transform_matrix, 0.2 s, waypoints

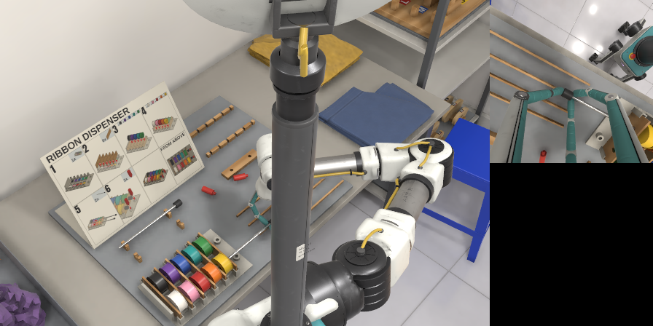R 462 -274 50, 0 0 -100, -26 97 0, 18, tips 0 -24 200, 10 4 199, -10 5 199. Base. Camera -385 283 1449, 58 -32 -75, -49 -87 0
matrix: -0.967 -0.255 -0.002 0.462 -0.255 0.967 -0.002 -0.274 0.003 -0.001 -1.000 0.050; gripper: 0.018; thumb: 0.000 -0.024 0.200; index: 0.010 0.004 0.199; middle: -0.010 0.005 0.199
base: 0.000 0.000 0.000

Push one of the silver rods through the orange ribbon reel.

matrix: -0.967 -0.256 -0.004 0.448 -0.256 0.967 0.001 -0.220 0.003 0.002 -1.000 0.050; gripper: 0.003; thumb: 0.000 -0.011 0.197; index: 0.005 -0.006 0.195; middle: -0.005 -0.005 0.196
